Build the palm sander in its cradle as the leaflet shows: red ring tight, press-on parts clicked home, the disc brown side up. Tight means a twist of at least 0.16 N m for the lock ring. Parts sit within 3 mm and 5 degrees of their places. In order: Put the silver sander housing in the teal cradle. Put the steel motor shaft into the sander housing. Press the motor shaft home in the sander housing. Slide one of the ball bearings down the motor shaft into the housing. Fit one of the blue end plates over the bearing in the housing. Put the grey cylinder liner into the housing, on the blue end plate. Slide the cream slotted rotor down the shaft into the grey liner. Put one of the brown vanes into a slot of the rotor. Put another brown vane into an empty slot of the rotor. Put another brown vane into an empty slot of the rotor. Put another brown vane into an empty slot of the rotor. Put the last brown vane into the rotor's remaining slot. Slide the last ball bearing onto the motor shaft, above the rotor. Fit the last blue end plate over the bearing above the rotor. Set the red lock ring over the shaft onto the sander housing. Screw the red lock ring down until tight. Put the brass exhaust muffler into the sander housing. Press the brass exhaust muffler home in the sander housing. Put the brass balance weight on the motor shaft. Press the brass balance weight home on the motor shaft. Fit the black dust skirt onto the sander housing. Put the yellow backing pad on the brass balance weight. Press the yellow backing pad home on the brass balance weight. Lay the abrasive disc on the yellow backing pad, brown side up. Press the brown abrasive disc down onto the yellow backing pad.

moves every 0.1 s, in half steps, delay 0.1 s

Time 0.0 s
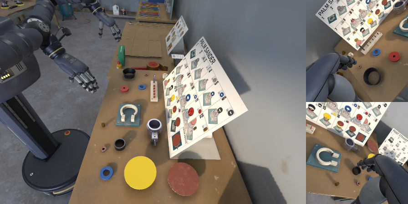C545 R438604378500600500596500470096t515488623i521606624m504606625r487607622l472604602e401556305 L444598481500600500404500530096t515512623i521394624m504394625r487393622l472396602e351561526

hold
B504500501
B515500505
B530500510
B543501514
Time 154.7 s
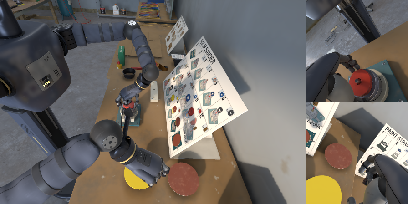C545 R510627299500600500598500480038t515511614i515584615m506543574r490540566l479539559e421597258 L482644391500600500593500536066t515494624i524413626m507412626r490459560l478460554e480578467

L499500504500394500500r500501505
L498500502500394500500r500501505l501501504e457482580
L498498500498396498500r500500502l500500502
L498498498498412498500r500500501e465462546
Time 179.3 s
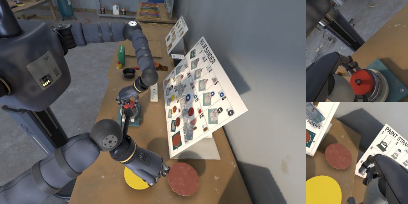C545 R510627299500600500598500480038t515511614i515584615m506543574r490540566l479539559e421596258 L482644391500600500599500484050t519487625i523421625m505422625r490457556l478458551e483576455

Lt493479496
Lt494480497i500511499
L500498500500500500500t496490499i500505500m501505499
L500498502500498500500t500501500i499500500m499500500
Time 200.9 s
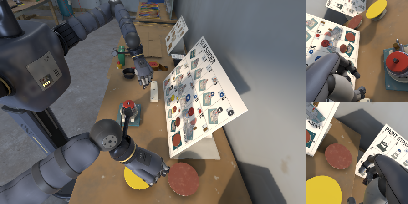C545 R510626299500600500598500480038t515511614i515584615m506543574r490540566l479539559e421597258 L503626413509600504439503579017t515476624i516430625m506456574r490459566l479461559e450565504

L565490588486436488500
L566490590484438490500
L566492590485438492500e473520519
L566494590483436493500e482512511
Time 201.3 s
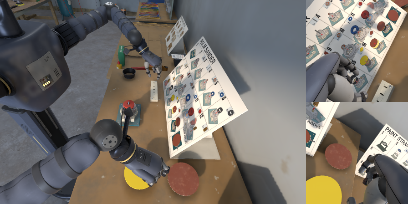C545 R510626299500600500598500480038t515511614i515584615m506543574r490540566l479539559e421597258 L517624432515599498410515542024t515480625i515426626m506456574r490459566l479461560e442571511

L565492588481436493500e487508508
L563490589481438493500
L565490588481438495500
L565492588479438497500
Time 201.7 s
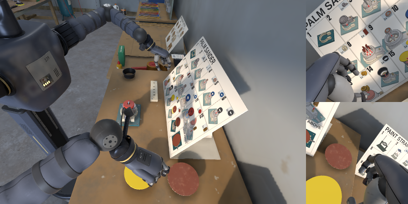C545 R510626299500600500598500480038t515511614i515584615m506543574r490540566l479539559e421597258 L531622452523597492403522494024t515480625i515426626m506456574r490459566l479461560e440573512

L565492588477438498500
L565492588475440498500e522490486
L565492588475440498500e529486481
L565494586476440500500e536488476
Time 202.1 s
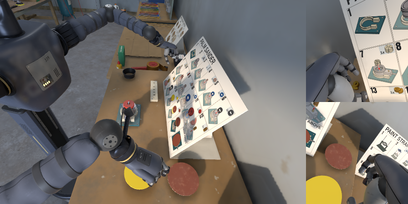C545 R510627299500600500598500480038t515511614i515584615m506543574r490540566l479539559e421597258 L546620471528595486417517448024t515480625i515426626m506456574r490459566l479461560e445571509

L563514587474440502500e544494470
L560540581474444502500e549502465
L544578560482460501500e542518471
L526608534490476500500e535530476
